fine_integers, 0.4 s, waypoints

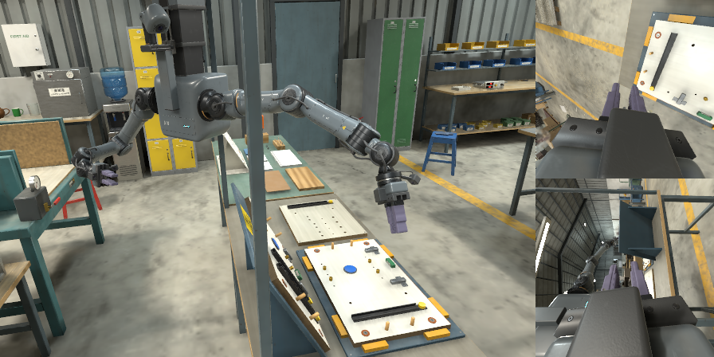R 380 -85 302, 0 100 0, 20 0 -98, 24. L 181 1001 320, 36 39 -85, -57 -63 -53, 20. Base. Camera 1062 1237 821, -73 -57 -37, -60 80 -4
37958,-8457,30239,-15695,-1616,-1568,2353,18111,100120,31963,-24318,9367,-2728,2000,0,0,0

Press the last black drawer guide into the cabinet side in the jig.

37975,-8454,30341,-15693,-1618,-1572,2353,17786,99582,31391,-24478,9517,-2327,3800,-5,-3,2
